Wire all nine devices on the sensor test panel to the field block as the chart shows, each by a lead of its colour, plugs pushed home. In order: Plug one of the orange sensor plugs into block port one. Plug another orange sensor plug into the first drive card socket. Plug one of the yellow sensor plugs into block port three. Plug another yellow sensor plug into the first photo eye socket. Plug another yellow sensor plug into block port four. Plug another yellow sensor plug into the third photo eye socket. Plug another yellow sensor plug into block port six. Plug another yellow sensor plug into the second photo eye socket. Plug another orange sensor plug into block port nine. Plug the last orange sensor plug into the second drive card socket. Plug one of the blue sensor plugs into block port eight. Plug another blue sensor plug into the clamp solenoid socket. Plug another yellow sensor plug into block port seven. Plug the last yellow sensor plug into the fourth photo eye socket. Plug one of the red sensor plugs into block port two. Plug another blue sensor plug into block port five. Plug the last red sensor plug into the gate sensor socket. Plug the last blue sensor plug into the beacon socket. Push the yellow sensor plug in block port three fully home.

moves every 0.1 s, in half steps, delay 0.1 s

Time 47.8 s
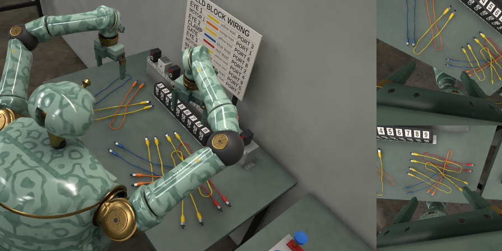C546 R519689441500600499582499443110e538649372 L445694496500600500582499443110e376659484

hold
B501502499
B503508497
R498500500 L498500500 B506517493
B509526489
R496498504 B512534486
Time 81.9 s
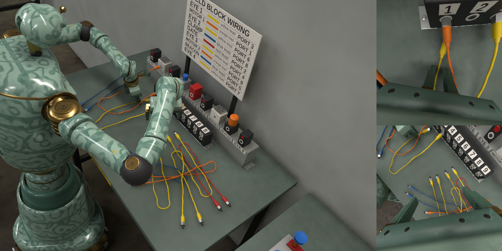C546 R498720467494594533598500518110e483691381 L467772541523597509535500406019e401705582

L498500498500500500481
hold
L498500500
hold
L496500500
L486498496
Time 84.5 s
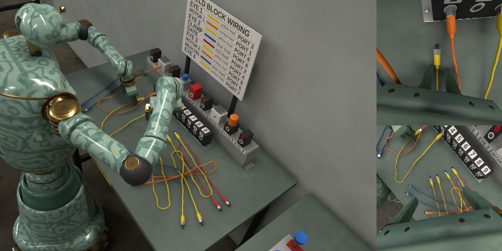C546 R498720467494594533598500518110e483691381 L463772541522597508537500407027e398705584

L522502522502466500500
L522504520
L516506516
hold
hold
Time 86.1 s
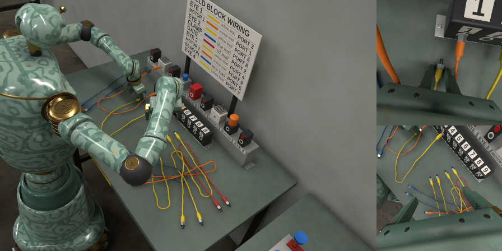C546 R498720467494594534598500518110e483691381 L470772546521597513555500416027e402704582

hold
hold
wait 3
L496472502502500502500
L494438500
L488406492
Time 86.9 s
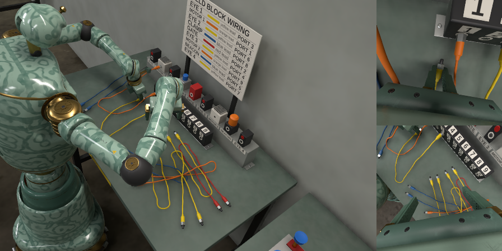C546 R498721467493594533598500518110e483691381 L469770546520597513555500416015e402703582

L478392490
L472386504500498502500
L466392526500496502500
L462422558500494502500
L462452588498494504500
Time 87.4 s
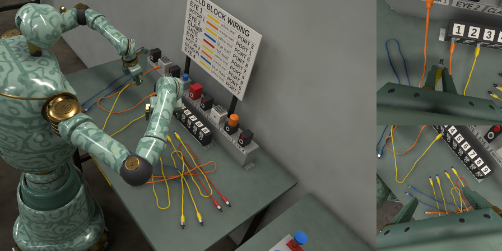C546 R498720467493594534598500518110e483691381 L464743547520597514556501417015e397684586

L469480608498494504500
L485502614500492502500
L509516612
L533520604502496502500
L548520580
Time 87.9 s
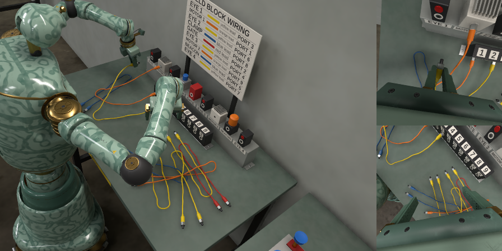C546 R498720467494594534598500518110e483691381 L459738574518597514560501420015e383685595

L548516554
L530508528
hold
hold
L500498498
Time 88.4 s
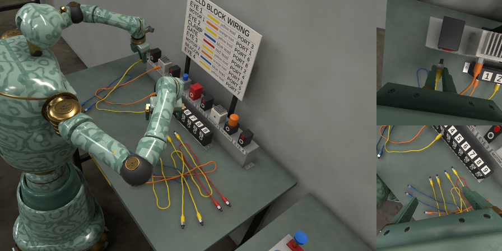C546 R498720467494594533598500518110e483691381 L468742587517598515561501421015e388689593

hold
hold
hold
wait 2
L508498504500498500500
L518496510498496500500
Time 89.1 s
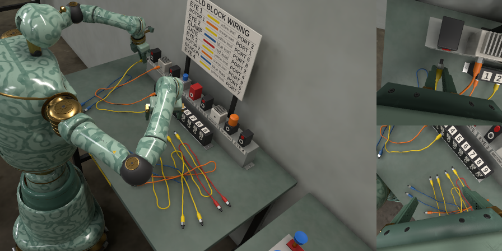C546 R498720467494594533598500518110e483691381 L468742587517597515561501421015e388689593

L518496512
L516498512
L516498514
L516500514502500500500
L510500508
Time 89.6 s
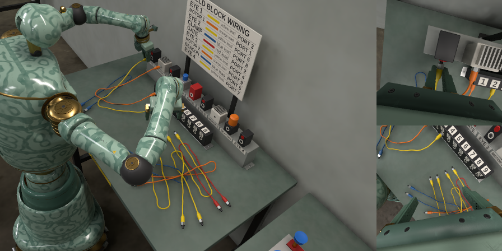C546 R498720467494594533598500518110e483691381 L473742590517598514562501422015e392690590

hold
hold
L512498510498500504500
L518496514494500506500
L518500514504500494500
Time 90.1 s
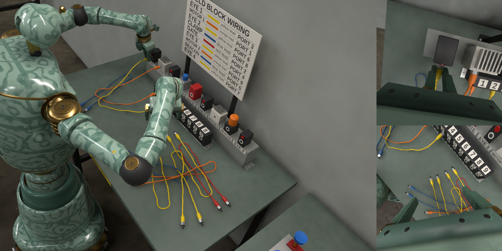C546 R498720467494594534598500518110e483691381 L474741591514598513562501422015e394690588

L512502510514500482500
L506500506510500486500
L502498500500500500500
L502498500496500504500
hold
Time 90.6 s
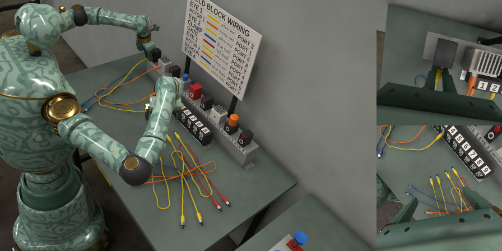C546 R498720467494594533598500518110e483691381 L475742591517597515562501422016e393690589

hold
hold
R510530518498492500460 L502498500500500498516
R520560536494484498460 L500496498
R528586552492478498460 L482488484
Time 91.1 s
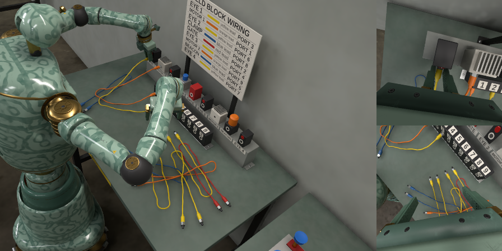C546 R499723468493594533598500520098e484691382 L475741591517598514562501422032e394690589

R530600560490474496462 L456476470498502498500
R528610560490472494500 L428460464498510498500
R524610552492476494500 L410450466500522498500
R518602534496484496500 L396448475500536498500
R510584518498492498500 L390448489502546498500
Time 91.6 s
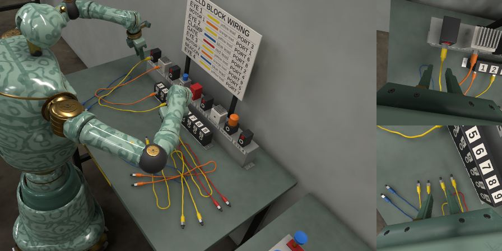C546 R506749483489597523591501542032e494700400 L462734585520597513555500417032e381685596

R502548506 L388450501502554496500
L386452507500558496500
R500500500502500498500 L386452511498560496500
L386452511500562496500
L386452511500564496500
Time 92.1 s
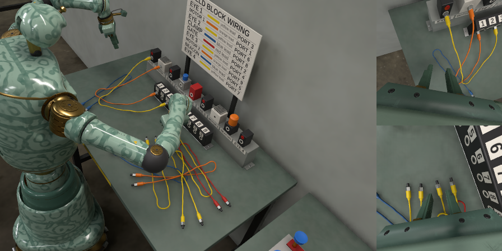C546 R507761485488597522589501545032e494705403 L432721585530595503510500400032e349685603

L390452511498562496500
L404458512496552496500
L424468508498540496500
L456482504498524498500
hold
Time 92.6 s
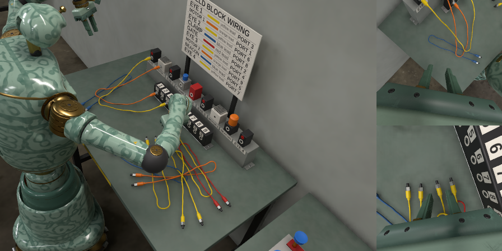C546 R507761485489597522589500545032e494705403 L408710588532594488464500407032e323688599

L498498500500502502500
hold
L498500500
hold
hold
hold
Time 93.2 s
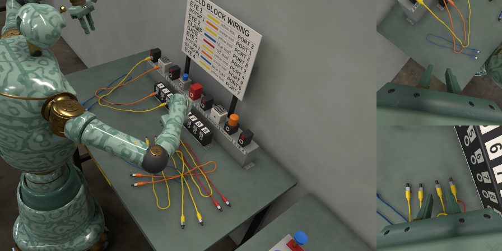C546 R507761485489597522589500545032e494705403 L404709589532594485457500410032e321688599

R498516500500498500500
R496532500498496498500
R496540500498496500500
R496538500500496500500
R498532498
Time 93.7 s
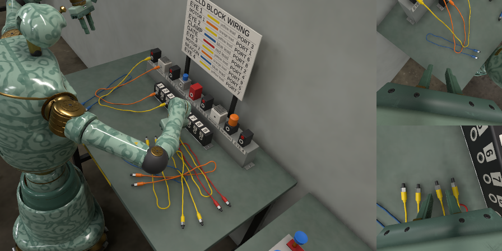C546 R507768486488597521588501548032e494707404 L404709589531594485457500410032e321688599

R500526498
R500516500
R498510500
hold
hold
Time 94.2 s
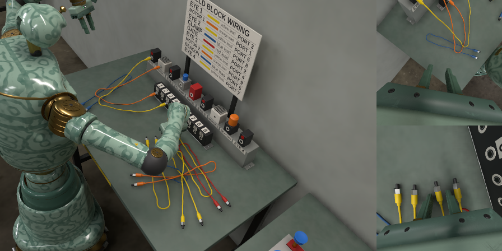C546 R507773486488597521588500548032e494710404 L404709588532594486457500410032e321688599

hold
R498502498500500500468
hold
hold
hold
R500484502
